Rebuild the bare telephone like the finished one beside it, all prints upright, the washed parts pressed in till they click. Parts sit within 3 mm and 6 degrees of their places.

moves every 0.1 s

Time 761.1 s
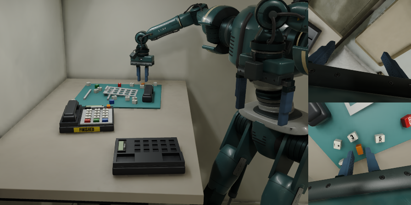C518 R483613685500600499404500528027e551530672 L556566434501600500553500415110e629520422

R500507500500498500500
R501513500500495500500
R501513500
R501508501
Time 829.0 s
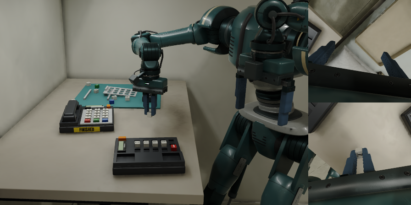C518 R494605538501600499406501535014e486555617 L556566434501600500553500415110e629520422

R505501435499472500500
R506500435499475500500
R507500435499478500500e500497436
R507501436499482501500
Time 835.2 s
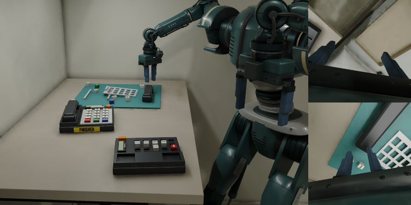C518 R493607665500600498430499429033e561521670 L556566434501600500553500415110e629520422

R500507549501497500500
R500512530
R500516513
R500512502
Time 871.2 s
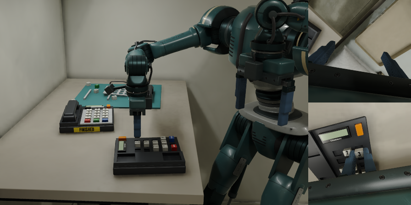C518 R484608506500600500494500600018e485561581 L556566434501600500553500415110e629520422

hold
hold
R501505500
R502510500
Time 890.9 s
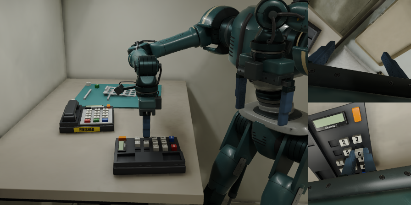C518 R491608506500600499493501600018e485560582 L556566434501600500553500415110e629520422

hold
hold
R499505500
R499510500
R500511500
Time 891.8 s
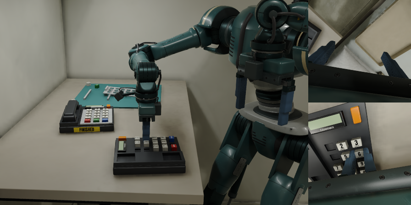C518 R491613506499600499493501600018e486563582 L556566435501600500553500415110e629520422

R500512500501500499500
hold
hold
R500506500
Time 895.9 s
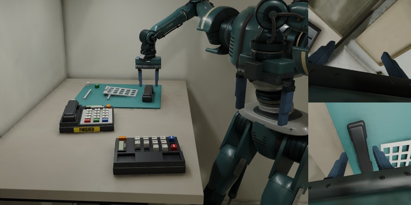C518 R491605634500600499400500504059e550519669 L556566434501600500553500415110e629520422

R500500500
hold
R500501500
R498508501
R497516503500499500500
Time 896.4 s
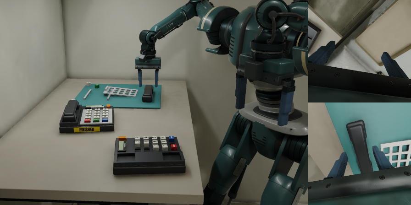C518 R491606635500600499400500504059e549519669 L556566434501600500553500415110e629520422

R498520502
R500519501e493507501
R500514500
R500508500
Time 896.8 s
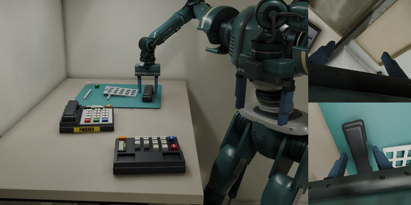C518 R490614635500600499400500503059e546522670 L556566434501600500553500415110e629520422

R500503500
hold
R500500500
R500500500500500500460
R500500500500500500460
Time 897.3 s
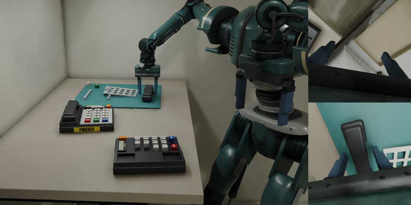C518 R490615635500600499400500503059e546522670 L556566434501600500553500415110e629520422

R500500500500500500460
R500500500500500500460
R500500500500500500461
hold
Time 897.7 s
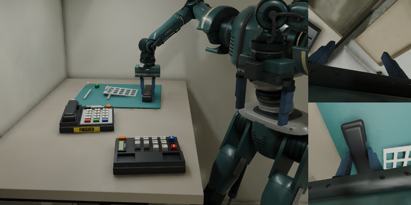C518 R490615635500600499400500503035e546522670 L556566434501600500553500415110e629520422

hold
hold
R500488500
R500476497500501500500
R499470484500505500500
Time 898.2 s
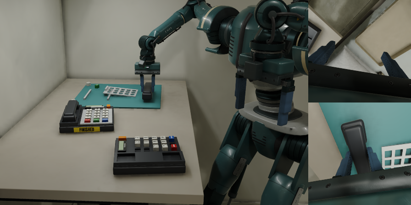C518 R490610635500600499400500504035e548521670 L556566434501600500553500415110e629520422

R499473468500509500500
R499482451500514500500
R500491440500517500500
R500497434501520500500
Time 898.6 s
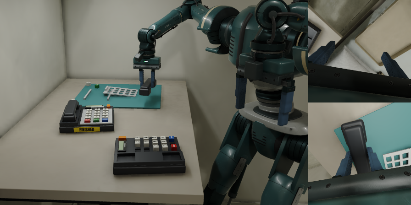C518 R490602620500600499402500519035e539523669 L556566434501600500553500415110e629520422

R500500433500522500500
R500501434500524500500
R500500435500525500500
R499500434500526500500
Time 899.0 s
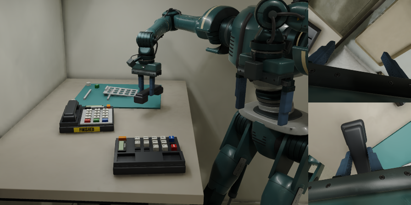C518 R490602592500600499413500549035e515537659 L556566434501600500553500415110e629520422

R499500433500526500500e446536452
R499500433500526500500e451531445
R500500434500526500500e458526440
R500500433500526500500e464522435
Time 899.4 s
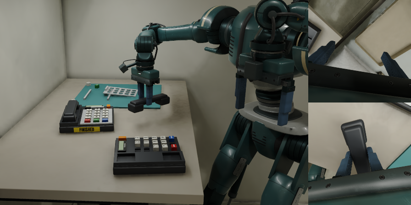C518 R489602561500600499441501580035e494551637 L556566434501600500553500415110e629520422

R500500434500525500500e472518433
R500499433500524501500e478513432
R500500434500522501500
R500500434500520501500
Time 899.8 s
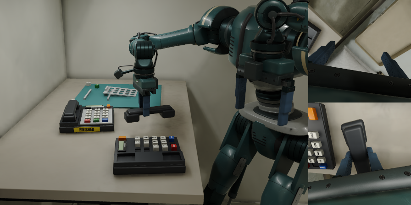C518 R489602533500600500471500596035e484557608 L556567434501600500553500415110e629520422

R500500433499518500500
R500500433499514500500
R500500433499510500500
R500500434499505501500
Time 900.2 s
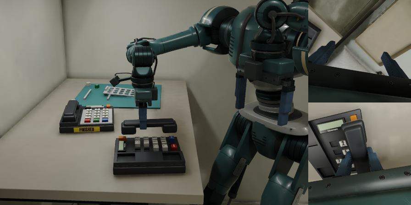C518 R489602506501600500492500600035e485558580 L556566434501600500553500415110e629520422

R499500435
R499501440
R499504448
R499507463
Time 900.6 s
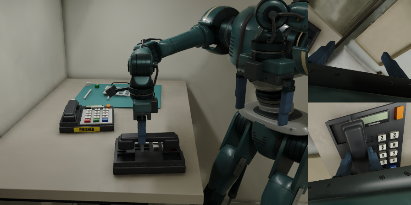C518 R489603481500600500494500600035e493555556 L556567434501600500553500415110e629520422

R499508477
R499506489
hold
R499500500
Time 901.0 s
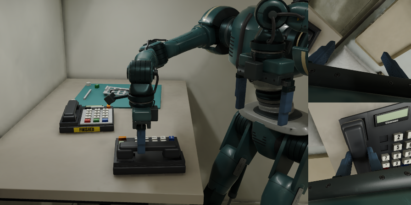C518 R489606474500600499494501600035e497554550 L556566434501600500553500415110e629520422

hold
hold
hold
R501501501
R502503501
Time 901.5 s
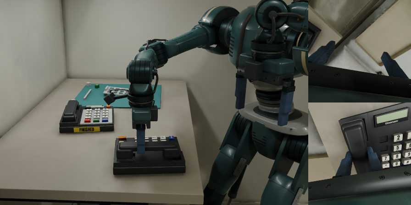C518 R488605475500600499493501600035e497554550 L556567434501600500553500415110e629520422

R501505501
R500506500
R500507500
R501507500
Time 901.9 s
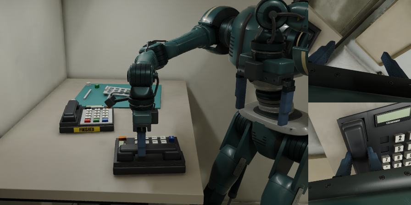C518 R489608475500600499493501600035e497556550 L556566434501600500553500415110e629520422

R500504500
hold
hold
hold
R500501500500500500510
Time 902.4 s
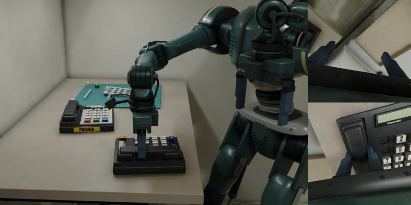C518 R489609475500600499493501600035e497556550 L556566434501600500553500415110e629520422

R500501500500500500509
R500501500
hold
R500498500
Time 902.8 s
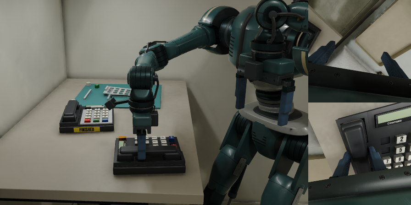C518 R489609475500600499493501600044e497556550 L556566434501600500553500415110e629520422

R500487500
R500475503500501500486
R498471516500504499500
R496475533500508499500
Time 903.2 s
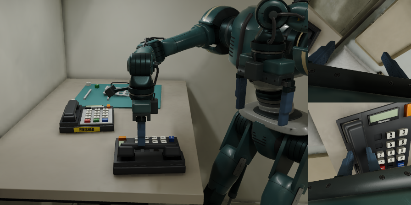C518 R488600479500600499497501600030e495553553 L556567434501600500553500415110e629520422

R494484550500512500500
R494492561501515500500
R494497566501518499500
R493500567501520499500
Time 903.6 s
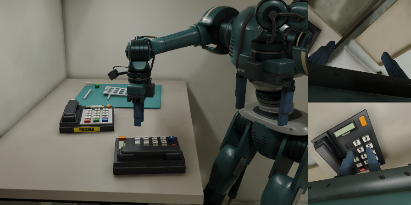C518 R486596504500600499520502598030e485555575 L556567434501600500553500415110e629520422

R493501567500521499500e490501566
R493501566501522499500e495496566
R493501566501524499500e501496566
R494501566501525499500e507496566
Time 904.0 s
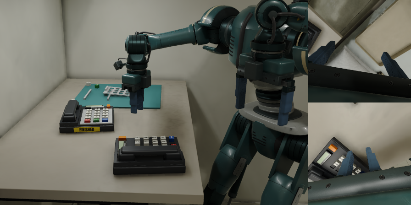C518 R483597531500600499550501586030e483555603 L556567434501600500553500415110e629520422

R494500566501526499500
R493500567501527499500
R493501567500528499500
R493501566500528500500
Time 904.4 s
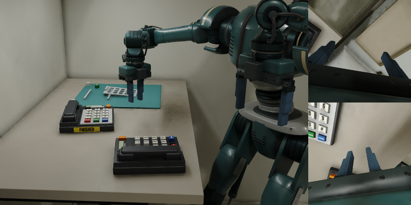C518 R480597559500600498580501561030e491551631 L556567434501600500553500415110e629520422

R493500565501528500500
R493500565501528499500
R493500566501528499500
R493500566501528500500
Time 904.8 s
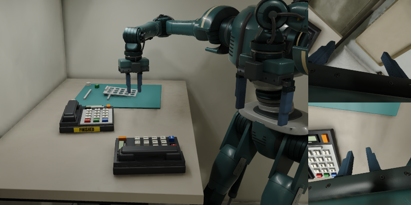C518 R478597587500600499597500524030e507542653 L556566434501600500553500415110e629520422

R493499565500527500500
R493500566500527500500
R493500566501527499500
R493500566501526499500e538479515
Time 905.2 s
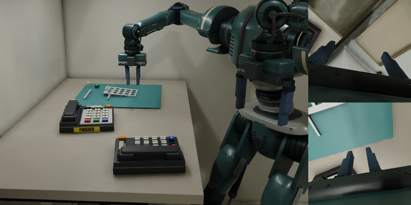C518 R475597614500600499599499485030e526529665 L556566434501600500553500415110e629520422

R492500565500524500500e534484511
R492500566500524500500
R493500565501523500500
R493500565501521500500
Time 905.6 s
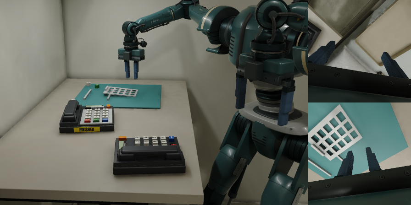C518 R472597642500600499588499453030e539523668 L556566434501600500553500415110e629520422

R493500565501519500500e512496502
R493500566501517500500e507501502
R493500566501515500500e502503501
R493500564501512500500e496504500
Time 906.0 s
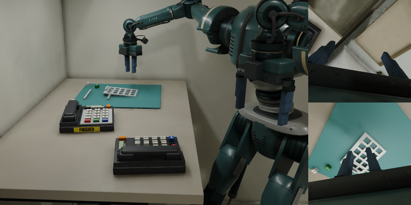C518 R469597670500600499574499433030e542522669 L556567434501600500553500415110e629520422

R494500558501507500500e492505499
R494499550e489507499
R496500538
R497500526500500500500
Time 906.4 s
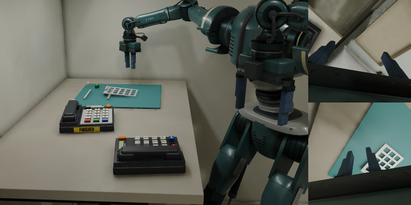C518 R468597689500600499571499430030e538525669 L556566434501600500553500415110e629520422

R498500512
hold
hold
R500500500
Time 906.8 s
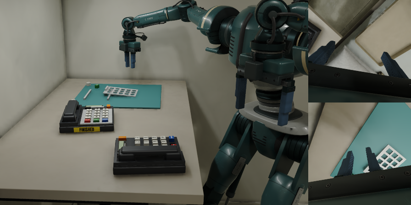C518 R467597691500600499571499430030e537525668 L556567434501600500553500415110e629520422

hold
B499498502
B497494508
B494487517
B491480526
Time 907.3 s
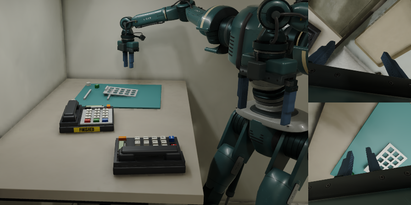C518 R464596690500600499573499431030e534525670 L558567436501600501555500416110e632520426

B488474534
B486470541
B485467545
B484464548
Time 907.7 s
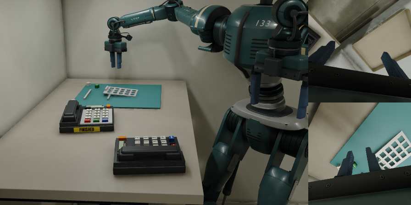C518 R447597687500600499580499440030e519525675 L570567445501600501564500423110e644520443

B483463549
B484464548
B485467545
B487470540
